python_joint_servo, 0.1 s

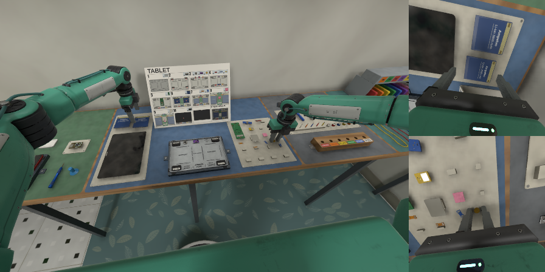R joints 100 61 -123 96 -87 66 33, 572 -425 7, 0 0 -100, -1 -100 0, 22. L joints 88 21 -99 44 96 -82 -68, 796 258 65, -1 0 -100, 100 -1 -1, 98. Torso joints 591. Base. Camera 132 -12 573, 67 -10 -74, -14 -99 0
right.servo_j([1.747, 1.068, -2.144, 1.679, -1.526, 1.144, 0.582])
right.gripper.move(0.022)
left.servo_j([1.536, 0.375, -1.733, 0.768, 1.676, -1.433, -1.192])
left.gripper.move(0.098)
torso.move(0.591)
base.move(0.000, 0.000, 0.000)

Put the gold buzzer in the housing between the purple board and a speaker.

right.servo_j([1.747, 1.067, -2.144, 1.679, -1.525, 1.145, 0.583])
right.gripper.move(0.011)
